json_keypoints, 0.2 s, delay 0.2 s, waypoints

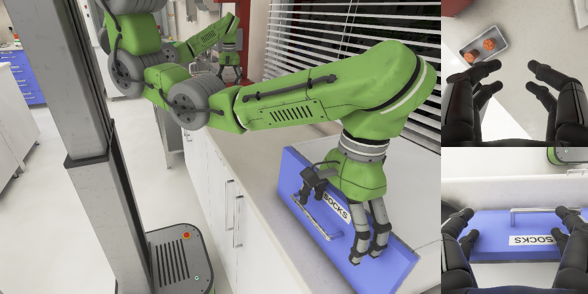R 354 -547 1031, 0 0 -100, -1 100 0, 116, tips 19 -66 147, 18 66 147, -18 66 147, -18 -66 146. L 447 268 1041, 0 0 -100, 86 -50 0, 36, tips 19 26 147, 18 -26 146, -18 -26 147, -18 26 147. Base. Camera 76 -756 1367, 26 81 -52, 95 -31 -2
{"right": {"points": [354.4, -547.1, 1150.7, 354.9, -615.1, 1030.7, 353.8, -479.2, 1030.7], "thumb": [18.6, -65.7, 146.5], "index": [18.4, 66.2, 146.8], "middle": [-18.4, 66.4, 146.6], "ring": [-18.4, -66.1, 146.5]}, "left": {"points": [447.3, 268.3, 1161.1, 471.6, 254.1, 1041.1, 422.9, 282.5, 1041.1], "thumb": [18.5, 25.9, 146.8], "index": [18.4, -26.5, 146.5], "middle": [-18.4, -26.0, 146.7], "ring": [-18.4, 26.4, 146.8]}, "base": [0.0, 0.0, 0.000]}

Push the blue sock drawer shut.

{"right": {"points": [308.7, -554.2, 1161.1, 308.8, -623.3, 1041.9, 308.0, -487.7, 1040.3], "thumb": [18.6, -66.7, 146.5], "index": [18.4, 66.5, 146.4], "middle": [-18.4, 66.8, 146.3], "ring": [-18.4, -66.7, 146.4]}, "left": {"points": [448.1, 269.0, 1160.4, 472.1, 255.0, 1040.5, 424.0, 283.0, 1040.4], "thumb": [18.5, 26.8, 147.2], "index": [18.4, -26.0, 146.3], "middle": [-18.4, -26.8, 147.1], "ring": [-18.4, 26.9, 147.1]}, "base": [0.8, 0.1, 0.001]}
